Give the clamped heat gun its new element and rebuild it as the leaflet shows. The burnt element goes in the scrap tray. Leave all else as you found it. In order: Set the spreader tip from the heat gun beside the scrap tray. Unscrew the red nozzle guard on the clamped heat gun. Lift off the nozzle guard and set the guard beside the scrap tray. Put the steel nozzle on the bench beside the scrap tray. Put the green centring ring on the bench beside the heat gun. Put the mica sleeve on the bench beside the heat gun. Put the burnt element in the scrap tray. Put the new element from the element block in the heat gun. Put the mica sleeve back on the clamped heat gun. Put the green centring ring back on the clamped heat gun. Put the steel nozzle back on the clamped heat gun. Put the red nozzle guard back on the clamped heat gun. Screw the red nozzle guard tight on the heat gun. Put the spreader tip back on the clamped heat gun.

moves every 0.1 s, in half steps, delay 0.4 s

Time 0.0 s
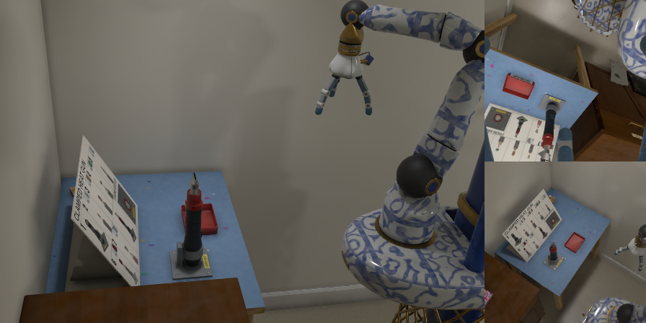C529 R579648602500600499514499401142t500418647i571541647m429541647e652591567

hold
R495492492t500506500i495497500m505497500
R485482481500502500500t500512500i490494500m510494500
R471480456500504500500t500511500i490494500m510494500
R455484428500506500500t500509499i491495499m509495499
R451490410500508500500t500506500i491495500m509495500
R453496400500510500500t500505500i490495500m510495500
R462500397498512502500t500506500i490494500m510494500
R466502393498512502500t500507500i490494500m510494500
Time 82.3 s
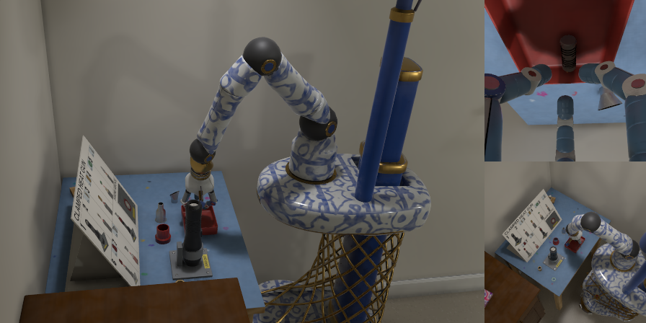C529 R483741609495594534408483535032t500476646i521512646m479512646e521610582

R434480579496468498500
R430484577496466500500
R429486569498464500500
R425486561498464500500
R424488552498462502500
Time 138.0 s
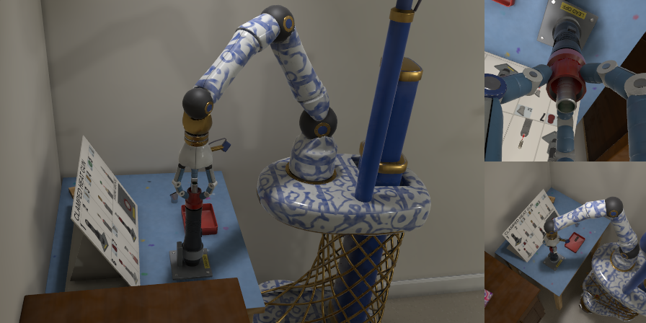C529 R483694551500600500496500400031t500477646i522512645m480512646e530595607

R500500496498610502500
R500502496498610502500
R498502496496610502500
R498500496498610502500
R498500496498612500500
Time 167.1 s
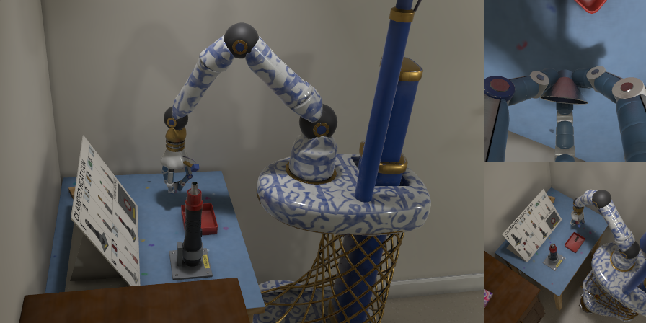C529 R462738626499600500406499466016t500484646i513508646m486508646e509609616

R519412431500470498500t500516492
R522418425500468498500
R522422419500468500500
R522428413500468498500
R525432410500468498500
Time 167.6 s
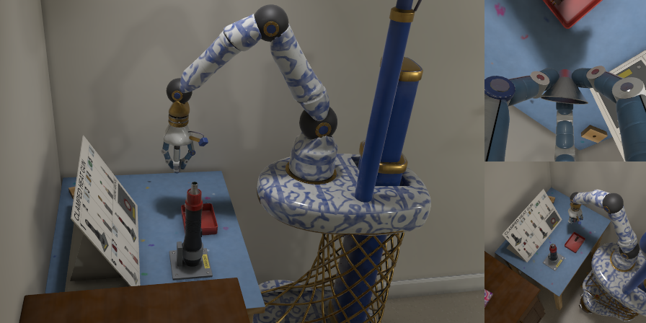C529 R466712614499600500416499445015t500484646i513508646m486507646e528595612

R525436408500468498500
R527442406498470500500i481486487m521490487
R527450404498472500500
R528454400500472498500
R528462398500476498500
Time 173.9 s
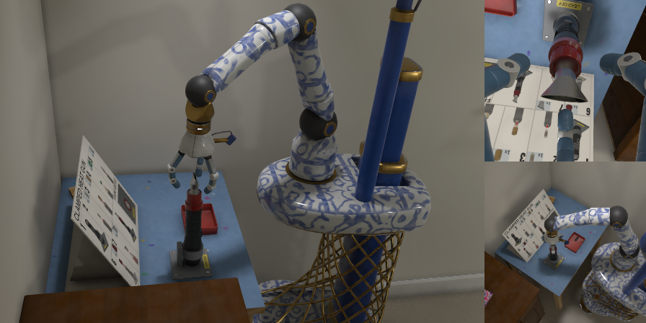C529 R483686550497600500483499401075t500454646i539522646m461523646e542591599

R528428506
R547424510
R557428512
R553440512
R539454509
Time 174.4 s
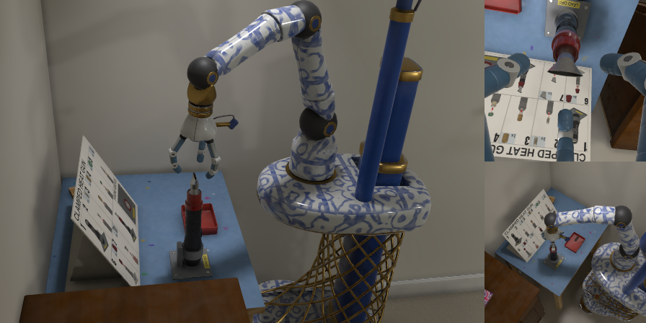C529 R485673551497600500483499401075t500454646i539523646m461523646e546590601

R526468506
R512484503
hold
R502500500
hold
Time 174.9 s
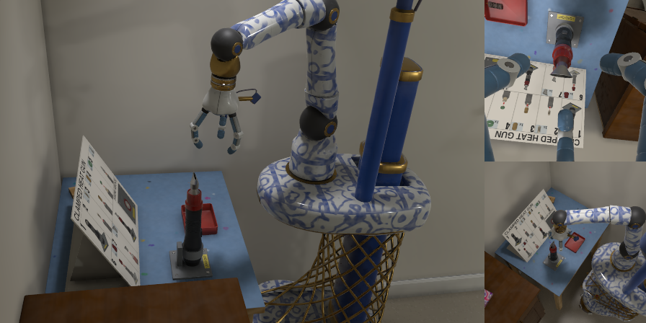C529 R497657553497600500484499401075t500454646i539523646m461523646e558586608

hold
hold
hold
hold
hold
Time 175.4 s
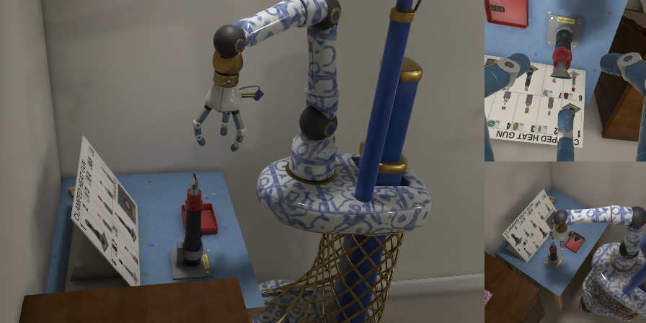C529 R498656553497600500484499401075t500454646i539523646m461523646e559586609

hold
hold
hold
hold
hold
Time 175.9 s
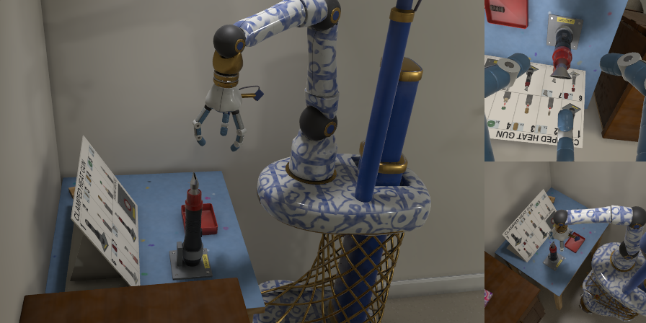C529 R498656553497600500484500401075t500454646i539523646m461523646e559586609

done
